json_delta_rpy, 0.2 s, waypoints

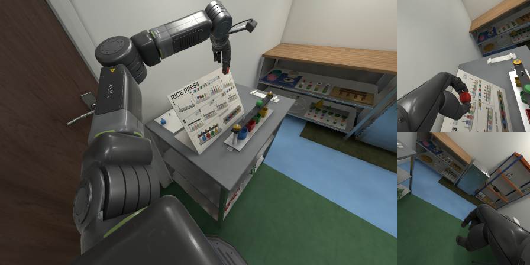R 474 -370 323, 0 0 -100, 100 0 0, 12, tips 14 28 125, 15 66 126, 6 43 74, -10 41 66, -22 39 60. L 584 481 290, 9 0 -100, -80 -60 -7, 20, tips 15 -30 124, 24 -65 125, 6 -65 125, -10 -43 56, -22 -42 51. Base. Head 50 41. Camera 97 65 520, 42 58 -70, 76 -64 -8

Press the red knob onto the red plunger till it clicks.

{"right": {"position": {"x": 0.0, "y": -0.4, "z": 0.2}, "rotation": {"roll": 0.0, "pitch": -0.1, "yaw": 0.0}, "thumb": {"thumb_x": 0.1, "thumb_y": -0.1, "thumb_z": 0.0}, "index": {"index_x": -0.2, "index_y": -0.2, "index_z": -0.1}, "middle": {"middle_x": -0.1, "middle_y": 0.0, "middle_z": -0.2}, "ring": {"ring_x": 0.0, "ring_y": 0.1, "ring_z": 0.0}, "little": {"little_x": 0.5, "little_y": -0.2, "little_z": -0.7}}, "left": {"position": {"x": 13.6, "y": -80.6, "z": -60.1}, "rotation": {"roll": 0.2, "pitch": 2.9, "yaw": 8.3}, "grip": 0.05, "thumb": {"thumb_x": 3.3, "thumb_y": -24.9, "thumb_z": -9.0}, "index": {"index_x": -2.0, "index_y": 14.7, "index_z": -4.9}, "middle": {"middle_x": -0.1, "middle_y": 10.8, "middle_z": -4.9}, "ring": {"ring_x": -0.1, "ring_y": -0.3, "ring_z": -0.2}, "little": {"little_x": 0.4, "little_y": 0.0, "little_z": 0.0}}, "base": {"forward": 0.2, "left": -0.2, "turn_left": 0.0}, "head": {"pan": -0.1, "tilt": 0.0}}
